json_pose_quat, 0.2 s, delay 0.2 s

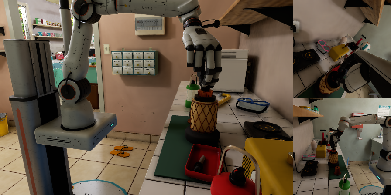R 643 -83 225, 2 -2 -100, 38 -93 2, 18, tips 21 46 176, 33 87 178, 8 84 177, -14 61 79, -31 60 72. Base. Camera 600 -743 342, -24 93 -27, 97 24 -1
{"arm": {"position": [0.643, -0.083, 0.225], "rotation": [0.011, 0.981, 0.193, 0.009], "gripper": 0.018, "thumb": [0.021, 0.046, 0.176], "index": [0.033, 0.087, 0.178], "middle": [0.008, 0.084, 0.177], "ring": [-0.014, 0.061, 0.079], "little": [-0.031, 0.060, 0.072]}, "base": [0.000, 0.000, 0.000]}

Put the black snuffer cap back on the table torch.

{"arm": {"position": [0.642, -0.083, 0.217], "rotation": [0.011, 0.981, 0.193, 0.008], "gripper": 0.002, "thumb": [0.027, 0.085, 0.160], "index": [0.029, 0.062, 0.169], "middle": [0.008, 0.067, 0.169], "ring": [-0.014, 0.062, 0.079], "little": [-0.030, 0.059, 0.073]}}
